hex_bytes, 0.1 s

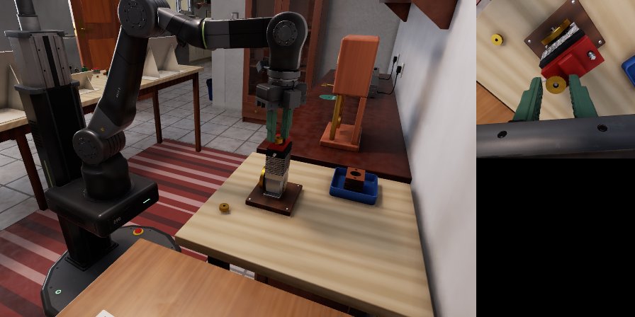R 101 256 643, 0 100 0, 85 0 53, 31. Base. Camera 448, 1 45 89, 100 -2 0

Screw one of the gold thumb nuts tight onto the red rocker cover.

8027FA8068098037B9B81800800800
